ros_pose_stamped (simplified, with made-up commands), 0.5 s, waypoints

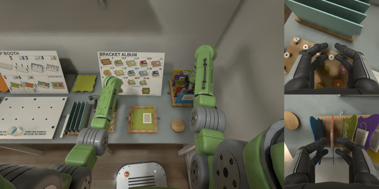R 546 -336 152, 0 0 -100, 100 -9 0, 19, tips 18 -18 146, 18 18 146, -18 18 146, -18 -18 146. L 503 245 37, -14 53 -84, 97 26 0, 16, tips 18 15 146, 18 -17 146, -18 -17 146, -18 17 146. Base. Head -5 57. Camera 105 -7 795, 54 -5 -84, -9 -100 0
right_pose: {position: {x: 0.5457, y: -0.3360, z: 0.1516}, orientation: {x: -0.739, y: -0.674, z: 0.002, w: 0.000}}
right_gripper: {position: 0.0193}
right_thumb: {thumb_x: 0.0184, thumb_y: -0.0177, thumb_z: 0.1463}
right_index: {index_x: 0.0184, index_y: 0.0177, index_z: 0.1462}
right_middle: {middle_x: -0.0184, middle_y: 0.0178, middle_z: 0.1464}
right_ring: {ring_x: -0.0184, ring_y: -0.0175, ring_z: 0.1464}
left_pose: {position: {x: 0.5033, y: 0.2454, z: 0.0371}, orientation: {x: -0.584, y: -0.760, z: -0.172, w: 0.226}}
left_gripper: {position: 0.0155}
left_thumb: {thumb_x: 0.0184, thumb_y: 0.0146, thumb_z: 0.1462}
left_index: {index_x: 0.0184, index_y: -0.0169, index_z: 0.1462}
left_middle: {middle_x: -0.0184, middle_y: -0.0170, middle_z: 0.1462}
left_ring: {ring_x: -0.0184, ring_y: 0.0169, ring_z: 0.1462}
base: {forward: 0.0000, left: 0.0000, turn_left: 0.000}
head: {pan: -0.088, tilt: 0.994}

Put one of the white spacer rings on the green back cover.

right_pose: {position: {x: 0.5451, y: -0.3349, z: 0.1356}, orientation: {x: -0.739, y: -0.674, z: -0.001, w: -0.002}}
right_gripper: {position: 0.0043}
right_thumb: {thumb_x: 0.0184, thumb_y: -0.0096, thumb_z: 0.1463}
right_index: {index_x: 0.0184, index_y: 0.0100, index_z: 0.1462}
right_middle: {middle_x: -0.0184, middle_y: 0.0085, middle_z: 0.1465}
right_ring: {ring_x: -0.0184, ring_y: -0.0082, ring_z: 0.1465}
left_pose: {position: {x: 0.5022, y: 0.2451, z: 0.0346}, orientation: {x: -0.584, y: -0.760, z: -0.173, w: 0.225}}
left_gripper: {position: 0.0000}
left_thumb: {thumb_x: 0.0184, thumb_y: 0.0056, thumb_z: 0.1432}
left_index: {index_x: 0.0184, index_y: -0.0056, index_z: 0.1422}
left_middle: {middle_x: -0.0184, middle_y: -0.0055, middle_z: 0.1425}
left_ring: {ring_x: -0.0184, ring_y: 0.0055, ring_z: 0.1425}
base: {forward: -0.0001, left: 0.0000, turn_left: 0.000}
